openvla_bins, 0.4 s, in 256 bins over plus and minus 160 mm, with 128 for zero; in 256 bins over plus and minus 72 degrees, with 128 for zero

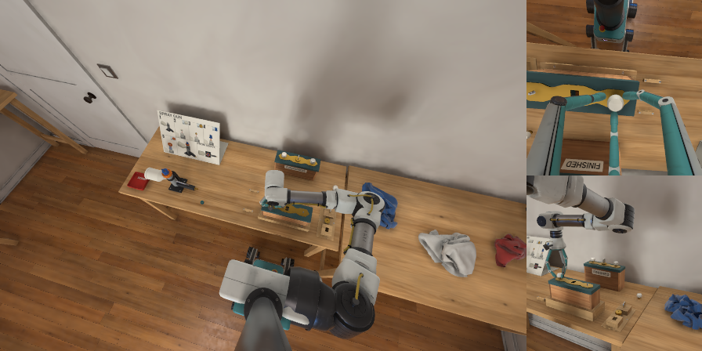R 48 150 1117, 0 44 90, -77 -57 29, 38, tips 0 -25 199, 23 12 199, -22 13 199. Base. Camera 1246, 0 -45 -89

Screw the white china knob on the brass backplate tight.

128 127 129 128 88 48 57 128 128 128 128 128 128 128 128 128 128 128 128
